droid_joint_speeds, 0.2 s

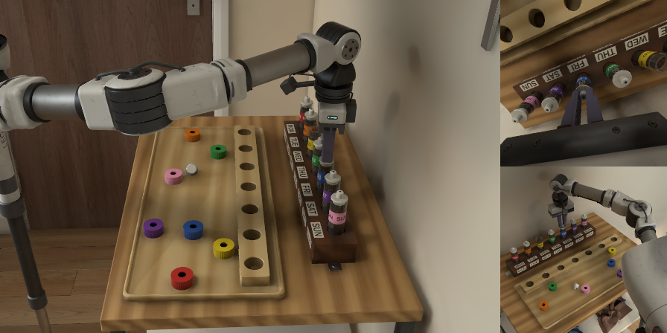R joints 16 101 -90 63 -80 95 -141, 857 177 129, 1 0 -100, -15 99 0, 10. Torso joints 601. Base. Camera 939 -804 696, -20 83 -53, 97 25 2

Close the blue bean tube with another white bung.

[0.01, 0.05, 0.05, -0.02, 0.04, 0.04, -0.02, 0.76, 0.000, 0.000, 0.000, 0.00]
